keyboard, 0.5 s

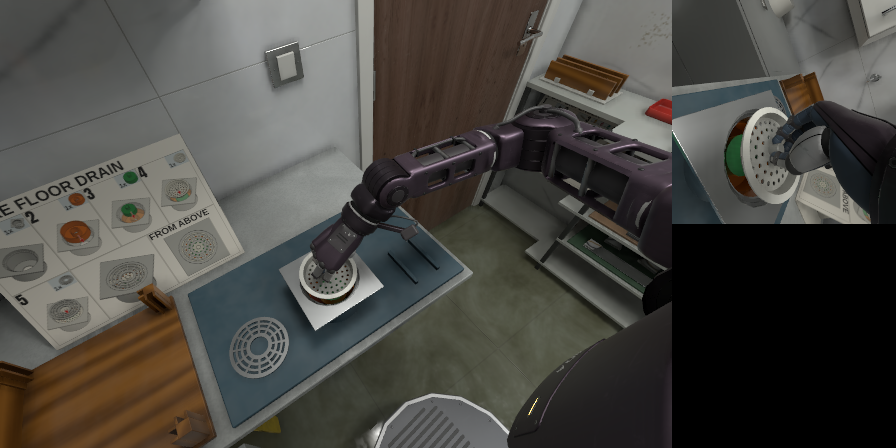R -56 498 298, -32 93 16, -63 -8 -77, 6, tips 13 31 104, 21 50 105, 4 48 105, -8 36 47, -18 35 43. Base. Camera 1512, -7 77 63, 100 9 0

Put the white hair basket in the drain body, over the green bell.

> d1 f16 w1 k2 l3 x6
